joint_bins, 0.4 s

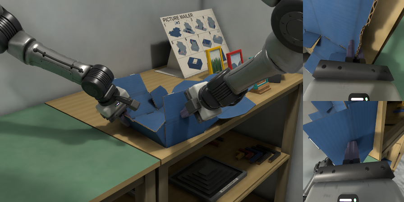R joints -20 54 -34 103 95 -14 17, 273 -278 95, 46 62 -64, -38 -52 -77, 0. L joints 30 11 -101 84 -1 -56 -21, 303 -76 34, 41 -30 -86, -70 50 -51, 3. Torso joints 636. Base. Camera -616 -434 488, 89 26 -37, 28 -96 -2

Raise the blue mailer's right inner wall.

148 113 114 117 91 125 162 0 128 128 128 128 128 128 128 0 128 128 128 128
